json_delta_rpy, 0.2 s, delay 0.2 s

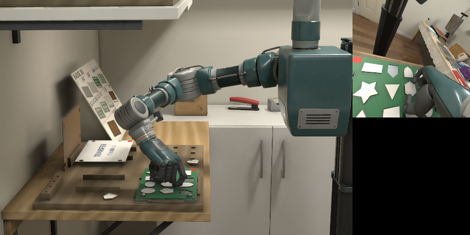R 423 65 26, 0 -2 -100, -86 51 -1, 19, tips 17 23 107, 17 69 108, 7 45 63, -10 42 56, -22 41 51. Base. Camera 332 1579 571, 4 -97 -23, -100 -4 -1

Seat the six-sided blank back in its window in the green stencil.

{"arm": {"grip": 0.04, "thumb": {"thumb_x": -2.0, "thumb_y": 1.3, "thumb_z": -0.2}}}
